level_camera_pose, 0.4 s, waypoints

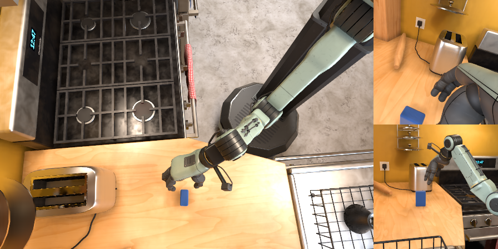R -11 857 25, -2 93 -36, -100 -1 1, 60, tips 20 16 148, 31 96 150, 8 96 149, -14 49 79. Camera 1009, 0 96 27, 100 0 0
R497714256498593464400499501060t500500500i500500500m500500500r500500500

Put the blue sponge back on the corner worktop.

R497709258499593464400500501061i500499500m500500501
